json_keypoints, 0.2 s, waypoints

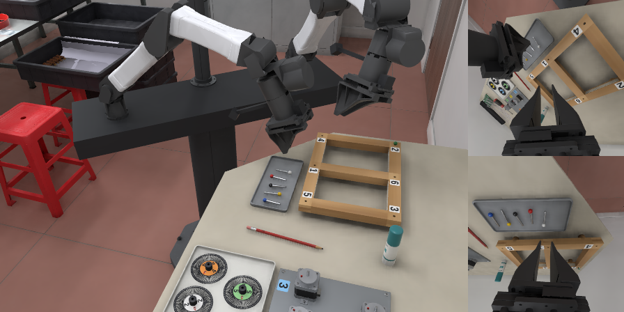R 439 85 83, 28 33 -90, -72 70 4, 19. L 485 205 187, 14 -38 -91, -21 89 -41, 22. Camera 1215 -276 703, -77 22 -60, 32 95 -5
{"right": {"points": [406.3, 45.2, 191.0, 453.2, 71.4, 82.0, 425.6, 98.3, 83.4]}, "left": {"points": [468.2, 250.7, 296.0, 481.2, 223.3, 178.0, 489.8, 185.8, 195.2]}}

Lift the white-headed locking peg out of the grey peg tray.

{"right": {"points": [406.7, 42.1, 176.7, 454.7, 65.8, 67.6, 426.5, 92.1, 67.7]}, "left": {"points": [469.9, 242.8, 300.5, 480.9, 213.3, 182.8, 490.7, 176.5, 200.4]}}
